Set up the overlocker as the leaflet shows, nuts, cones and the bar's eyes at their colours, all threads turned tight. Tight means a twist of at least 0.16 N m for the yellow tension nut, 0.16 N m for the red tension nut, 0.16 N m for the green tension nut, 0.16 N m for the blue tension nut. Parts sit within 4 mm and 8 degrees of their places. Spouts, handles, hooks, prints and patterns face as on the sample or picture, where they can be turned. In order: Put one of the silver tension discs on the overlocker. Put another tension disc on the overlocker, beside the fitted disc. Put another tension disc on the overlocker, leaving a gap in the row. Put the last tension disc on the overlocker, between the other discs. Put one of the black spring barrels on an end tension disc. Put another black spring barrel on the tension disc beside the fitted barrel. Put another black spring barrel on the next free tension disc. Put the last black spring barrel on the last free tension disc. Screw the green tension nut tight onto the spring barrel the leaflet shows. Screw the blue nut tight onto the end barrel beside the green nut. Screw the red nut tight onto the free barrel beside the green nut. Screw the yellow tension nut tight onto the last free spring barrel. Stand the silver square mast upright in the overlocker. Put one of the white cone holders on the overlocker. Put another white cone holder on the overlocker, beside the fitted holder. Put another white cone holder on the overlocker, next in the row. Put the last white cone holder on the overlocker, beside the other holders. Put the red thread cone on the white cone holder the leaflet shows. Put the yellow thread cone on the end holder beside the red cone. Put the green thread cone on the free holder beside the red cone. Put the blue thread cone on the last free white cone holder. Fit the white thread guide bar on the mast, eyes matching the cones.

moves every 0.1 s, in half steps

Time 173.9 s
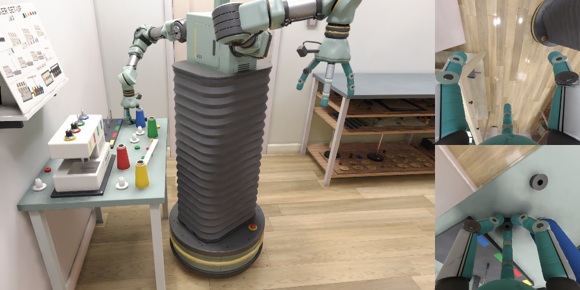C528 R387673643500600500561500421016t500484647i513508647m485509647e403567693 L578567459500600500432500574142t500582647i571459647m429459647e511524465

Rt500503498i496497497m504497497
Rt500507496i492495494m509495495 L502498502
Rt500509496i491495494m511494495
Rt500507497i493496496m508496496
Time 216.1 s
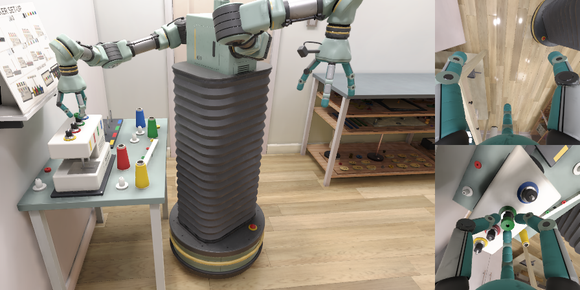C528 R373613519500600500595500531029t500477647i520512646m480511646e388572586 L579567459500600500432500574142t500582647i571459647m429459647e512524465

hold
hold
hold
hold
R501496506
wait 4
R501498504498502500500t500505500i497498500m504498500
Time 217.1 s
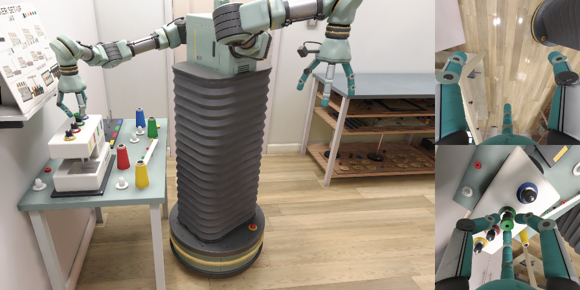C528 R373613519500600500595500530029t500477647i520512646m480511646e388572586 L578567459500600500432500574142t500582647i571459647m429459647e512524465

hold
R503498504500504500500t500505500i496498500m504498500
R502498502500512500500t500505500i496498500m500501500
R502498502500548500500t500501500i496498500
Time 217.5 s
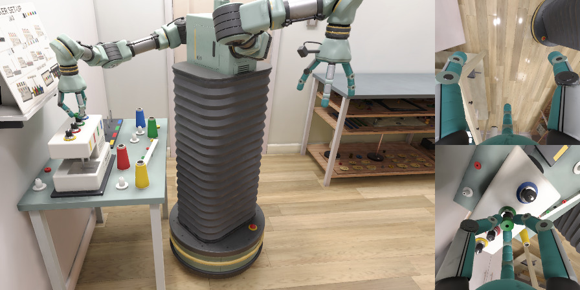C528 R373613519500600500596500528022t500481647i516510646m483510647e387572586 L579567459500600500432500574142t500582647i571459647m429459647e512524465

R501498504500588500500i500499500m501499500
R501498504500622500500t500506497i494496497m508494497
R501498504500636500500t500511495i488494494m513492494e494478501
R501498504500640500500t500511495i487494493m513492493
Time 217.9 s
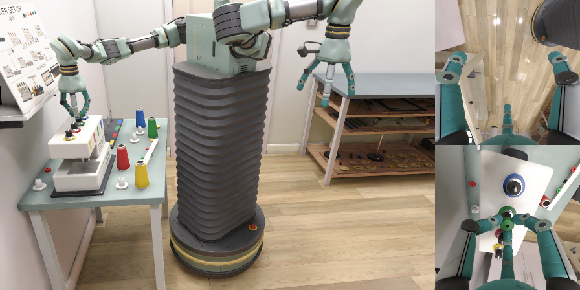C528 R373613519500600500596500472020t500482647i516509646m484510647e386569587 L579567459500600500432500574142t500582647i571459647m429459647e512524465

R501496504500642500500t500512495i486493493m513492493
R501496504500642500500t500512494i485491491m514490492
R501496504498642500500t500513494i485491491m515490491
R501496504498642500500
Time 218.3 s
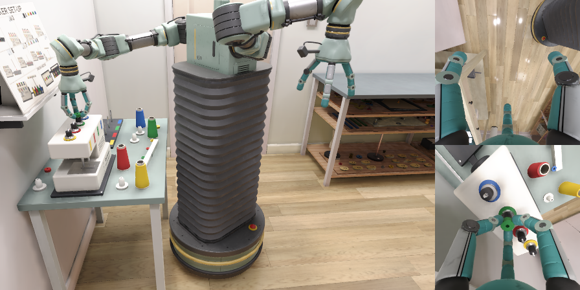C528 R373613519500600500547500412019t500483646i515509646m485510646e384564588 L578567459500600500432500574142t500582647i571459647m429459647e512524465

R501496504498642500500
R501496504500642500500e499480496
R501496504500640498500
R501496504500640498500
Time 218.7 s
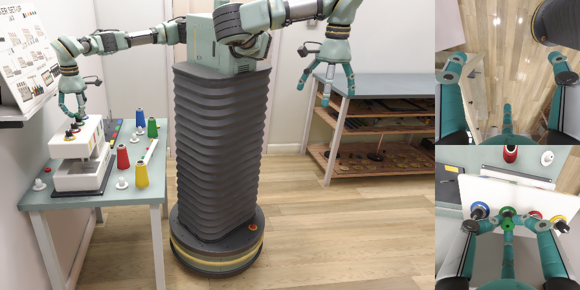C528 R373613519500600500469500405019t500483646i515509646m485511646e384560589 L579567459500600500432500574142t500582647i571459647m429459647e512524465

R501496504498642500500
R501496504500642500500
R501496504500642500500m514489492
R501496504500642500500
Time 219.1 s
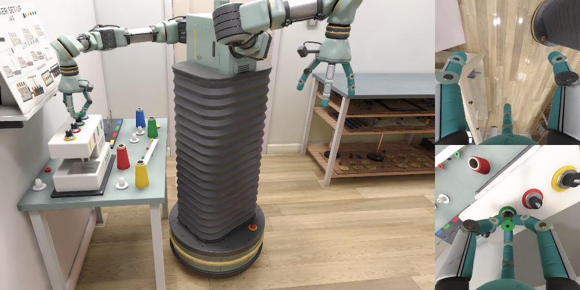C528 R373613519500600500411500455019t500483646i515509646m485510646e383555590 L579567459500600500432500574142t500582647i571459647m429459647e512524465

R501496504500642500500
R501496504500642500500
R501496504498634500500
R501496506498596500500
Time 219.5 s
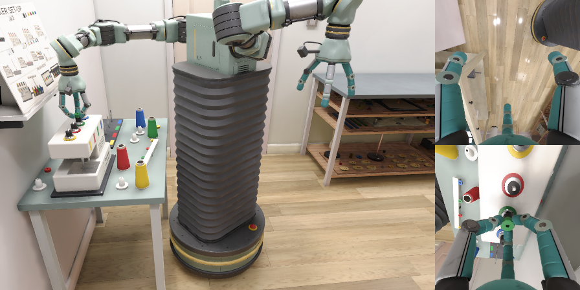C528 R373613519500600500405500533019t500483646i515509646m485510646e383550589 L578567459500600500432500574142t500582647i571459647m429459647e512524465

R501496506498554500500
hold
hold
hold
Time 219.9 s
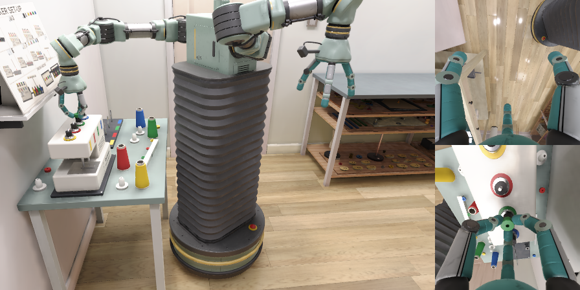C528 R373613519500600499416500554019t500483646i515509646m485510646e383548590 L578567459500600500432500574142t500582647i571459647m429459647e512524465

hold
R501496504500498500500t500506497i492495496m507494496
R501496504500490500500t500499500i499500500m501500500
R501496504500452500500t500499500i501501500m499501500
R501498504500410500500t500498500i502502500m498502500
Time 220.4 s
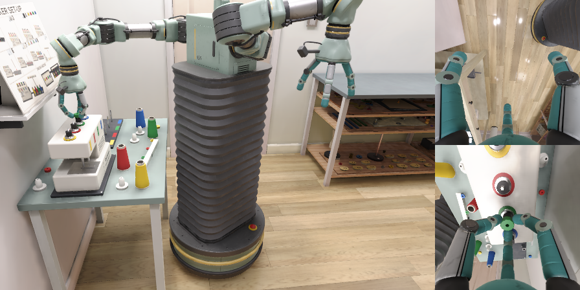C528 R373613519500600499410500543022t500481647i517510647m484511647e383548590 L579567459500600500432500574142t500582647i571459647m429459647e512524465

R501498504500376500500t500497500i503502500m497502500
R501498504500362500500
R501498504500360502500m498501500
R501498504500358502500t500498500
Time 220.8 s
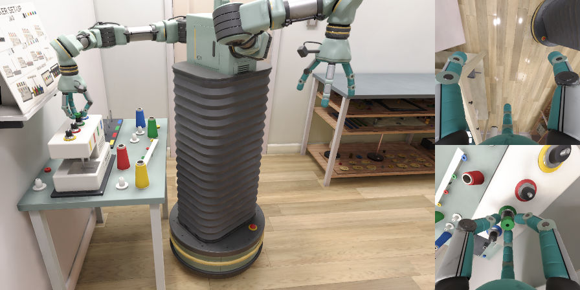C528 R373613519500600500405500469028t500478647i519511647m482512646e383553590 L578567459500600500432500574142t500582647i571459647m429459647e512524465

R503498504500358502500m499500500
R503498504500358500500
R503498504500358500500i501500500m499499500e508540487
R500498502500358500500
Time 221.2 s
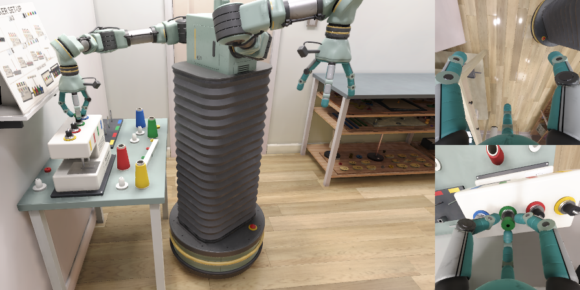C528 R373613519500600500456500410029t500477647i520511647m481512646e383558590 L579567459500600500432500574142t500582647i571459647m429459647e512524465

R500498502500358500500
R501498504500358500500m499500500
R501498504500358500500
R501498504500358502500
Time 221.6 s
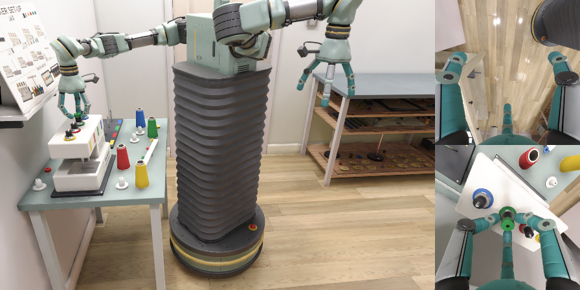C528 R373613519500600500534500406030t500477647i520511647m480512646e384563589 L579567459500600500432500574142t500582647i571459647m429459647e512524465

R501496504500360502500
R501498504500360502500
R501496504500358500500
R503498504500358500500e516534484
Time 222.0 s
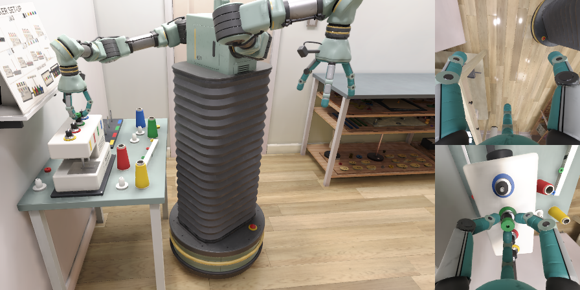C528 R373613519500600500591500459030t500477647i520511647m480512646e385567588 L579567459500600500432500574142t500582647i571459647m429459647e512524465

R502496502500358500500
R503498504500366500500
R501498504500402500500
R501498504
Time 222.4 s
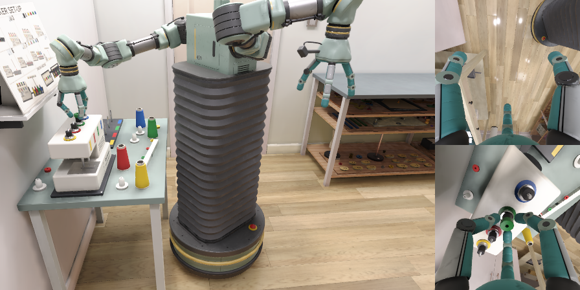C528 R373613519500600500597500526030t500477647i520511647m480512646e387572586 L579567459500600500432500574142t500582647i571459647m429459647e512524465

hold
hold
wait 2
Rt500506500i495498500m504498500
R501496504498502500500
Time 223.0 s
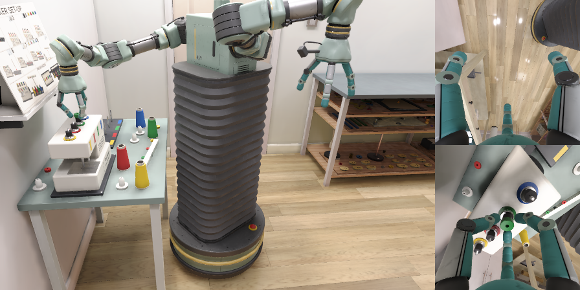C528 R373613519500600500595500530029t500478647i520511647m480511646e388572586 L579567459500600500432500574142t500582647i571459647m429459647e512524465

R501496504498504500500t500506500i495498500m504498500
R501496504500512500500i495497500m504497500
R503498504500548500500t500502499i499499499m501499499
R503498504500588500500t500507497i493496497m507496497
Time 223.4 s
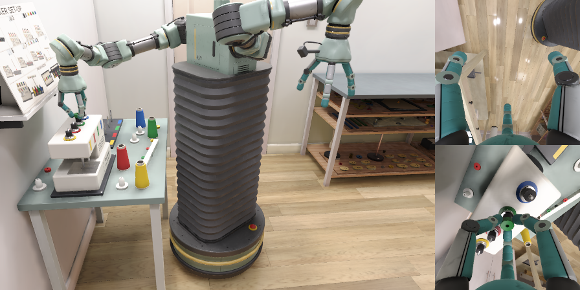C528 R373613519500600500597500523022t500481648i516509647m483510647e387572586 L579567459500600500432500574142t500582647i571459647m429459647e512524465

R501498504500622500500t500512495i487493493m512492493
R501498504500636500500t500515493i483491491m516490491e494478501
R501496504500640500500
R501496504498642500500
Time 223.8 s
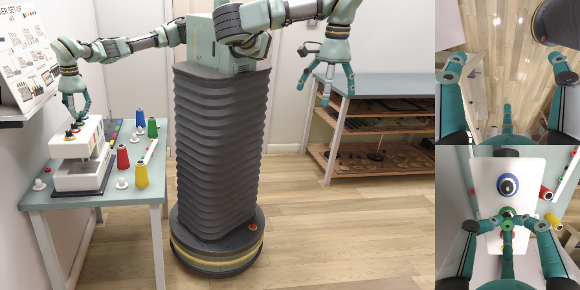C528 R373613519500600500589500454019t500483647i514509646m484510646e386568588 L578567459500600500432500574142t500582647i571459647m429459647e512524465

R501496504498642500500i485490491
R501496504498642500500
R501496504500642498500
R501496504500642498500
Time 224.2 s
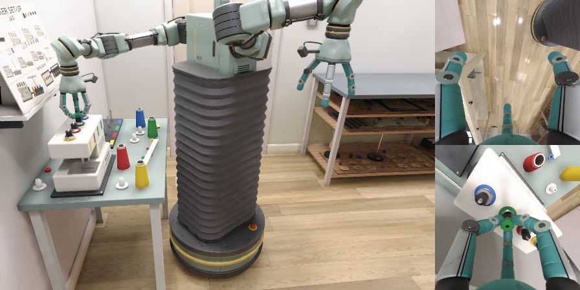C528 R373613519500600500528500404019t500483647i514509646m484510646e384563589 L579567459500600500432500574142t500582647i571459647m429459647e512524465

R501496504500642498500e499480494
R501496504500640500500
R501496504500640500500
R501496504500642500500
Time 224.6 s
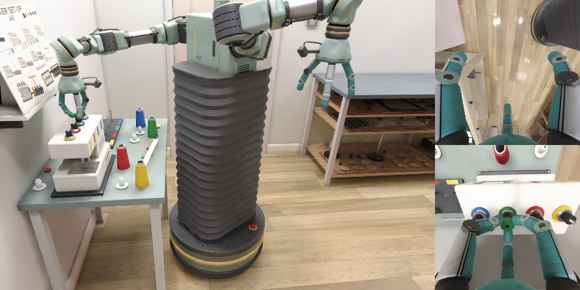C528 R373613519500600500451500413019t500483647i514509646m484510646e383559589 L578567459500600500432500574142t500582647i571459647m429459647e512524465

R501496504498642500500
R501496504498642500500
R501496504500642500500
R501496504500642500500m514489492
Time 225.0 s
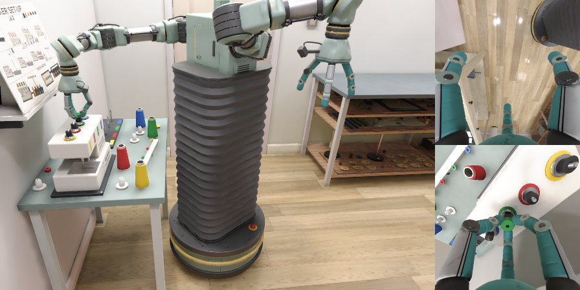C528 R373613519500600500403500474019t500483647i515509646m485510646e383554590 L578567459500600500432500574142t500582647i571459647m429459647e512524465

R501496504500642500500
R501496504500634500500
R501496506498596500500
R501496506498554500500
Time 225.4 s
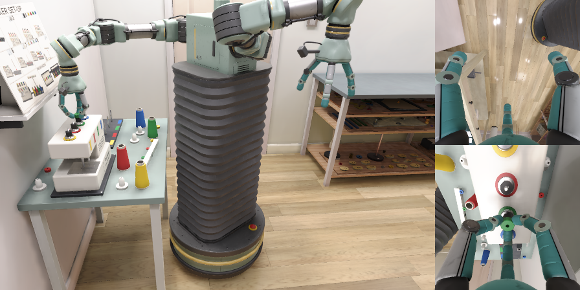C528 R373613519500600500412500547019t500483647i515509646m485510646e383549589 L578567459500600500432500574142t500582647i571459647m429459647e512524465

Rt500511494i487492492m512490493
Rt500513494i485491491m513489492
hold
hold
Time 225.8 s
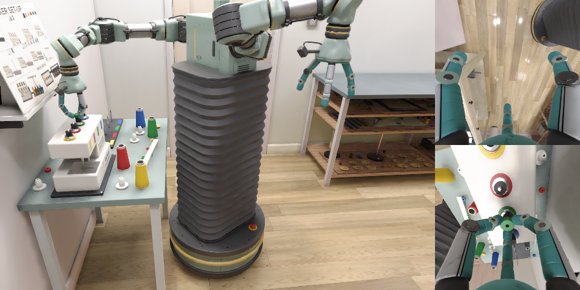C528 R373613519500600499416500554019t500483647i515508646m484509646e383548590 L578567459500600500432500574142t500582647i571459647m429459647e512524465

R501496504500498500500t500507497i492495496m507495496
R501496504500488500500t500500499i500500501m501500500
R501496504500452500500t500499500i501501500m499501500
R503498504500410500500t500498500i502501500m498501500
R503498504500378500500t500497500i503502499m497502500
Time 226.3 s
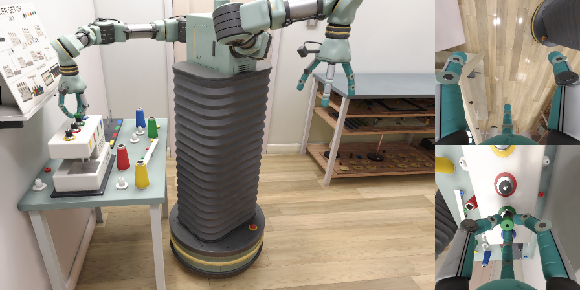C528 R373613519500600499407500536023t500480647i516510647m483510646e383550590 L579567459500600500432500574142t500582647i571459647m429459647e512524465

R501498504502362500500t500497500m497502500
R501498504500358500500i503500500m499501500
R501498504500358500500t500498500i502500500
R503498504500358500500m499500500
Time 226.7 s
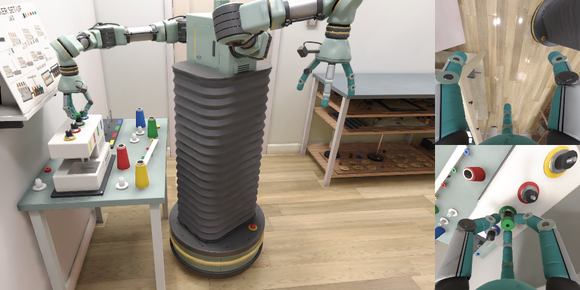C528 R373613519500600500408500460028t500477647i519511647m481511646e383554590 L579567459500600500432500574142t500582647i571459647m429459647e512524465

R501498504500358502500
R500498502500358502500e509536491
R500498502500358500500
R502498502500358500500
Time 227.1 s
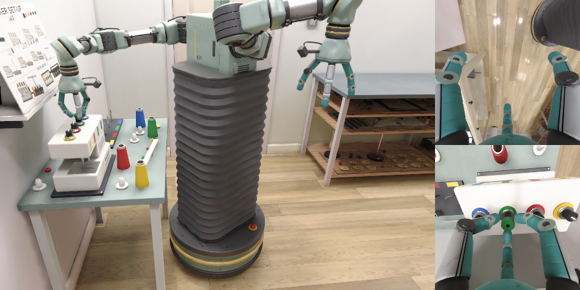C528 R373613519500600500465500406030t500476647i520511647m480511646e383560589 L579567459500600500432500574142t500582647i571459647m429459647e512524465

R501498504500360500500
R501496504500360500500
R501498504500358500500
R501496504500358500500e514536486
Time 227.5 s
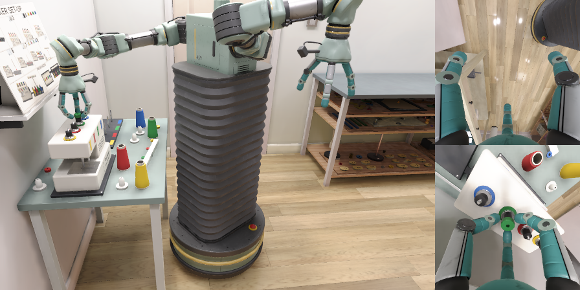C528 R373613519500600500543500410030t500476647i520511647m480511646e384564589 L579567459500600500432500574142t500582647i571459647m429459647e512524465

R501498504500358502500
R501498504500358502500
R502498502500358502500
R503498504500358500500
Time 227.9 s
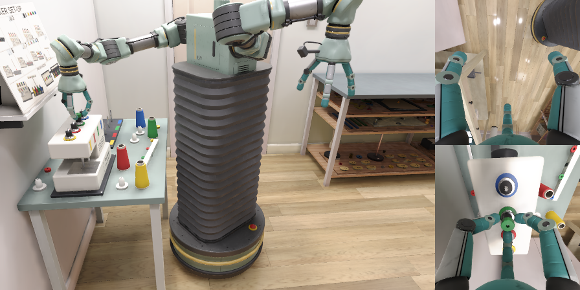C528 R373613519500600500595500468030t500476647i520511647m480511646e386569587 L579567459500600500432500574142t500582647i571459647m429459647e512524465

R501496504500366500500
R501496504500404500500
R501498504500446500500
hold
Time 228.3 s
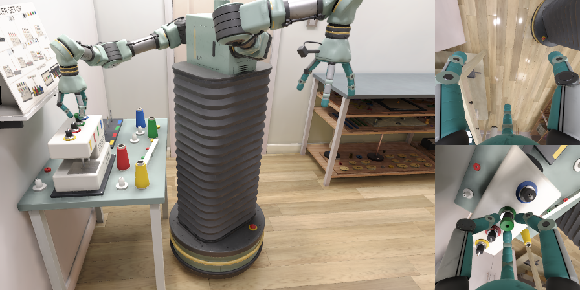C528 R373613519500600500596500528030t500476647i520511647m480511646e387572586 L579567459500600500432500574142t500582647i571459647m429459647e512524465

hold
hold
hold
R502494502498502500500t500506500i496498500m504498500
hold
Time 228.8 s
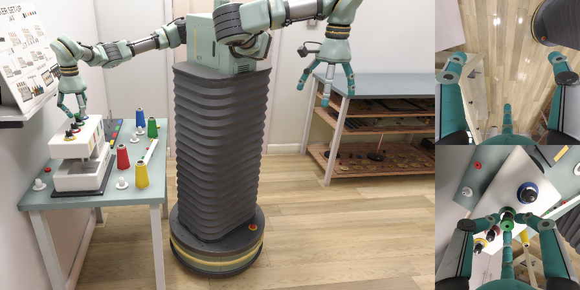C528 R373613519500600500595500530027t500479647i519510647m481511647e388572586 L578567459500600500432500574142t500582647i571459647m429459647e512524465

R502494502500504500500t500506500i496498500m504498500
R501496504500512500500t500504500i496498500m504498500
R501496504500548500500t500501499i495498500m500499500
R501496504500590500500t500505498i496498498m504497498
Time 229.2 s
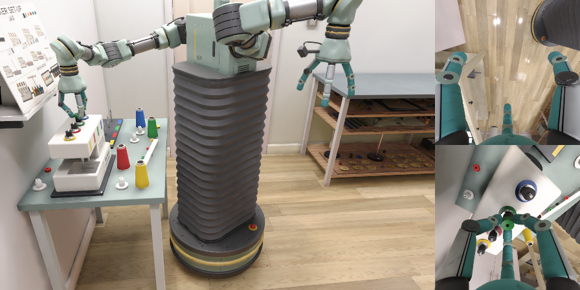C528 R373613519500600500599500517022t500481647i516509647m483510647e387571586 L578567459500600500432500574142t500582647i571459647m429459647e512524465

R501496504500622500500t500510495i490494494m510494494e496482501
R501498504500636500500t500514494i486492492m515491492
R501496504498640500500t500511495i488493494m512493494
R503496504498642500500t500512495i487493493m513492493
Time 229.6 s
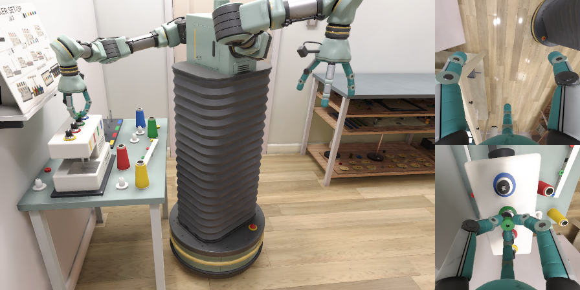C528 R373613519500600500583500445019t500483647i515509646m485510646e386568587 L578567459500600500432500574142t500582647i571459647m429459647e512524465

R503496504498642500500t500513494i485491491m514491492
R503496504500642498500i484491491m515490492
R503496504500640498500t500514493
R501496504500640498500i485491491
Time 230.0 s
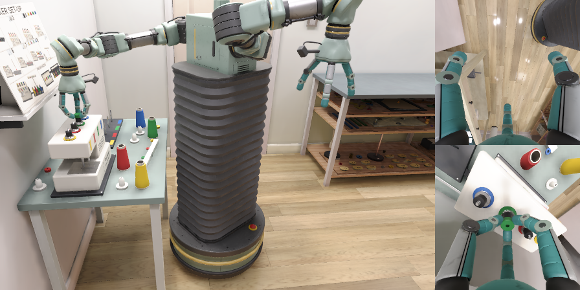C528 R373613519500600500519500402019t500483647i515509646m484509646e384563589 L578567459500600500432500574142t500582647i571459647m429459647e512524465

R501496504500642500500
R500496502498642500500e497476496
R500496502498642500500
R502496502498642500500
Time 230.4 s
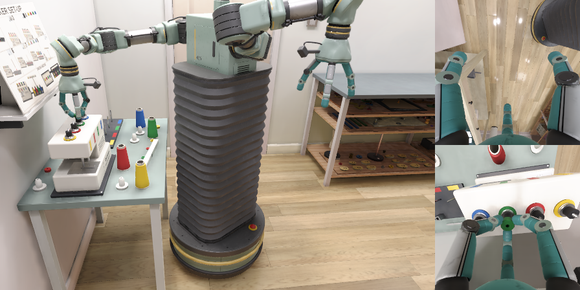C528 R373613519500600500443500418019t500483647i515509646m484509646e383558589 L579567459500600500432500574142t500582647i571459647m429459647e512524465

R501496504500642500500
R500496502500642500500
R500496502500640500500
R501496504498640500500
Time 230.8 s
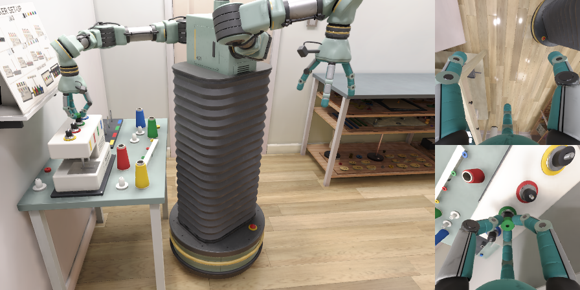C528 R373613519500600500401500484019t500483646i515509646m484509646e383553589 L579567459500600500432500574142t500582647i571459647m429459647e512524465

R501496504498642500500
R501496504498634500500e501482496
R501496504500598498500
hold
